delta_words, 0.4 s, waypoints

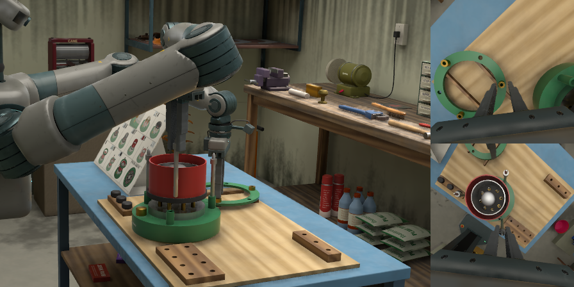R -79 382 1648, 1 100 0, 80 -1 -60, 16. L 30 584 1947, 0 100 0, -14 0 -99, 33. Base. Camera 646, 1 22 98, 100 -4 0

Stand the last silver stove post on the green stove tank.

R left 12 down 33 away 2 ccw 1 tipleft 1 close 7 L right 0 B500500500
